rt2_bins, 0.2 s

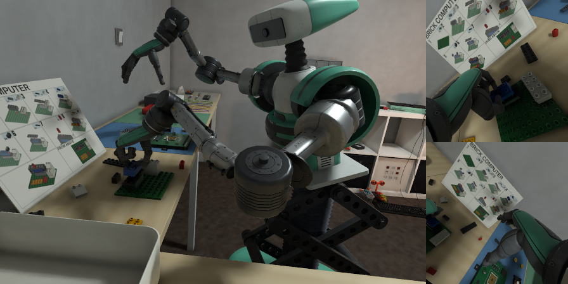R 560 -144 280, 0 0 -100, 100 0 0, 96, tips 15 -12 123, 21 106 124, 4 106 125, -13 107 122, -28 104 102. L 574 63 61, 5 -1 -100, -97 23 -5, 7, tips 18 -31 107, 18 -62 108, 6 -44 63, -10 -41 57, -22 -41 51. Base. Camera 464 778 379, -15 -94 -31, -99 14 6

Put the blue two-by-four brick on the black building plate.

0 128 128 128 128 128 128 0 128 128 128 128 128 128 128 128 128 128 128 128 128 128 128 127 128 127 128 128 128 255 127 129 128 127 127 129 128 127 128 128 127 127 128 127 127 128 128 128
